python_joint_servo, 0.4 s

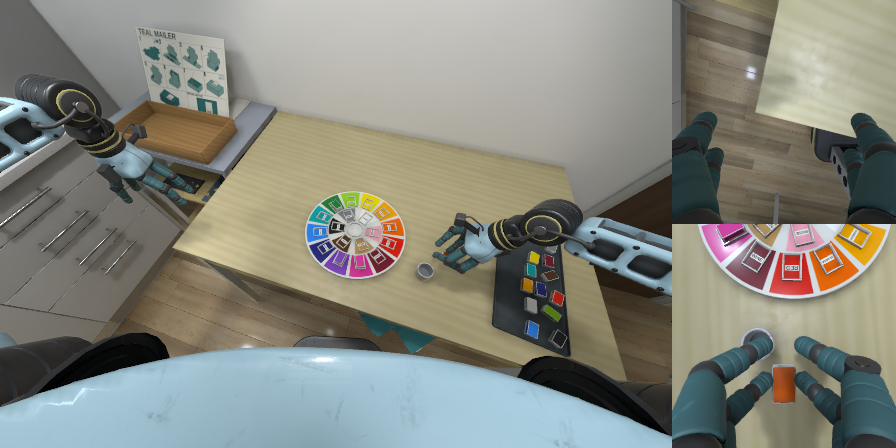R joints 90 88 -114 127 -90 50 -126, 370 -258 92, 14 39 -91, 93 -36 -1, 18, tips 19 -17 131, 19 17 131, -19 17 131, -19 -18 131. L joints 107 81 -108 98 -88 88 -73, 439 443 195, 0 0 -100, 0 -100 0, 112, tips 19 66 131, 19 -66 131, -19 -66 131, -19 66 131. Torso joints 678. Base. Camera 121 3 610, 52 3 -85, 5 -100 0
right.servo_j([1.568, 1.542, -1.997, 2.209, -1.569, 0.867, -2.201])
right.gripper.move(0.018)
right.move_thumb(0.019, -0.017, 0.131)
right.move_index(0.019, 0.017, 0.131)
right.move_middle(-0.019, 0.017, 0.131)
right.move_ring(-0.019, -0.018, 0.131)
left.servo_j([1.865, 1.417, -1.888, 1.714, -1.532, 1.539, -1.281])
left.gripper.move(0.112)
left.move_thumb(0.019, 0.066, 0.131)
left.move_index(0.019, -0.066, 0.131)
left.move_middle(-0.019, -0.066, 0.131)
left.move_ring(-0.019, 0.066, 0.131)
torso.move(0.678)
base.move(0.000, 0.000, 0.000)

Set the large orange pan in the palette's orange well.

right.servo_j([1.577, 1.053, -1.973, 1.897, -1.370, 0.857, -2.365])
right.move_thumb(0.019, -0.016, 0.131)
right.move_index(0.019, 0.016, 0.131)
right.move_middle(-0.019, 0.013, 0.130)
right.move_ring(-0.019, -0.014, 0.130)
left.servo_j([1.866, 1.419, -1.887, 1.716, -1.531, 1.541, -1.282])
